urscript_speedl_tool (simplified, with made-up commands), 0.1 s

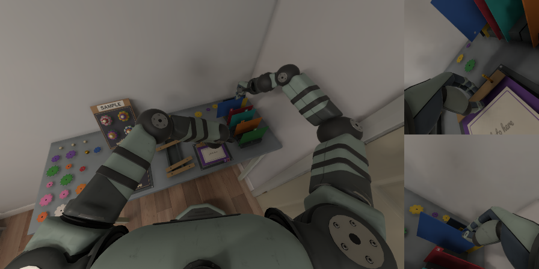R 173 496 541, -25 97 3, -9 -6 99, 0, tips 13 32 104, 14 42 105, 6 38 53, -8 36 47. L 34 658 369, 3 100 -3, 33 -4 -94, 20, tips 12 -22 105, 20 -55 106, 5 -55 105, -9 -34 53. Base. Head -6 57. Camera 684, 0 84 54, 100 0 0

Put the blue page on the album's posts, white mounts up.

right: speedl(in_tool([0.209, -0.054, 0.024, 0.03, 0.07, 0.01]), a=5)
right: rq_move(254)
right: set_thumb([0.000, 0.000, 0.000])
right: set_index([0.000, 0.000, 0.000])
right: set_middle([0.000, 0.000, 0.000])
right: set_ring([0.000, 0.000, 0.000])
left: speedl(in_tool([-0.004, -0.003, -0.039, 0.00, 0.00, 0.00]), a=5)
left: rq_move(185)
left: set_thumb([0.000, 0.000, 0.000])
left: set_index([0.000, 0.000, 0.000])
left: set_middle([0.000, -0.010, 0.001])
left: set_ring([0.000, 0.000, 0.000])
set_base([0.000, 0.000, 0.00])
set_head([0.00, 0.00])
